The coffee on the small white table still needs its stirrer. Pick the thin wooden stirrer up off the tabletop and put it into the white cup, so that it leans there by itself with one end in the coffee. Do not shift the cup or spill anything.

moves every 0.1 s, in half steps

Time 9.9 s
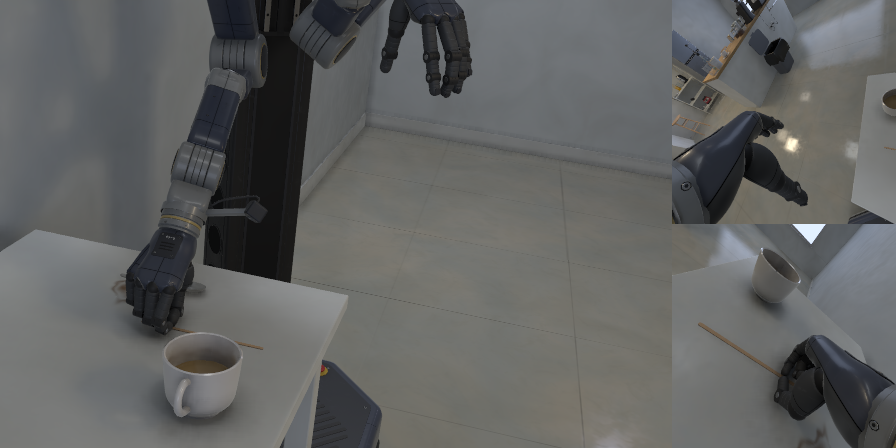C522 R455648498498600493479493403000t518537606i519553608m507543574r490540566l479539559e463572600 L529553517500600500446500584096t515512623i521394624m504394625r487393622l472396602e499555592

Rt500502501
Rt500500499
Rm500500498r500500498l500500498
R501502503m500500497r500500497
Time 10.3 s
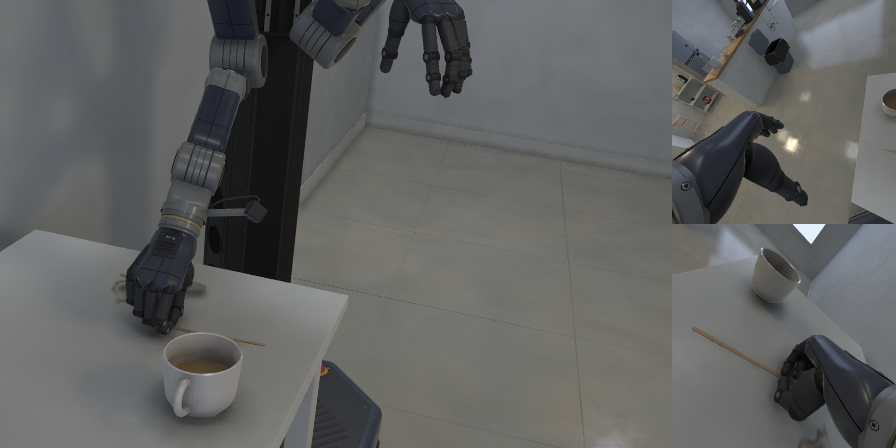C522 R455648498498600493479493403000t518537606i519553608m507543573r490540565l479539559e463572600 L529553517500600500446500584096t515512623i521394624m504394625r487393622l472396602e499555592

Rt500502499i500497499m500500497l500500497
Rm500500497r500500497
hold
Rm500500498r500501498l500501499
hold
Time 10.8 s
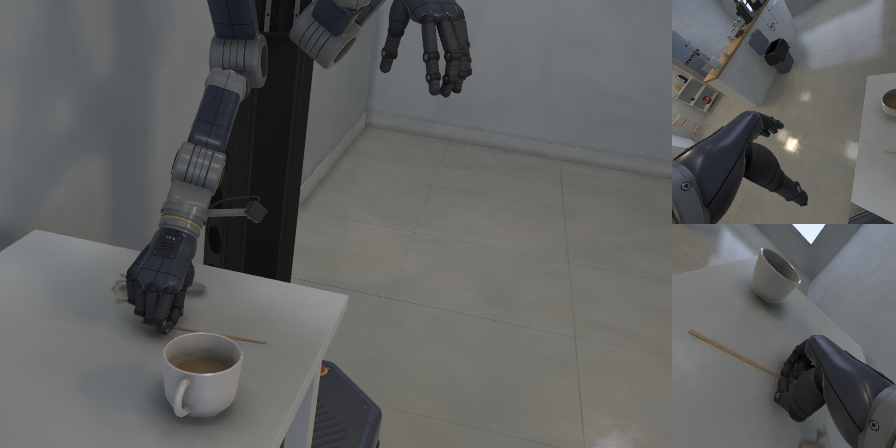C522 R455648498498600493479493403000t517536606i519552608m507543569r490541561l479540556e463572600 L529553517500600500446500584096t515512623i521394624m504394625r487393622l472396602e499555592

hold
R500496504
R500492504
R499486502
